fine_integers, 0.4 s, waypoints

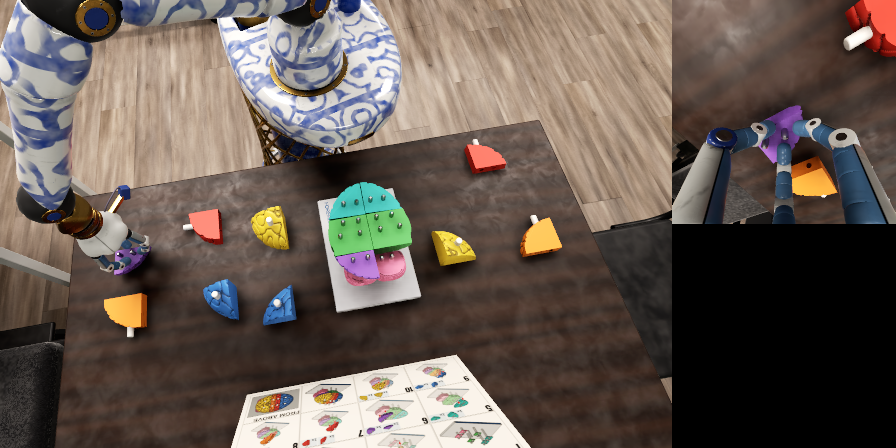R 196 -500 790, 0 -1 -100, 97 25 0, 24, tips 0 -20 147, 17 10 147, -17 10 147. Base. Camera 635 -189 1566, -36 14 -92, 43 90 -3
19563,-50049,79037,19209,24797,-110,2370,0,-1973,14652,1715,1027,14667,-1711,1001,14668,0,0,0

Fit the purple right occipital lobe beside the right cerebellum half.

19564,-50047,79036,19210,24797,-110,721,0,-1080,14656,945,525,14681,-936,550,14682,2,-15,0
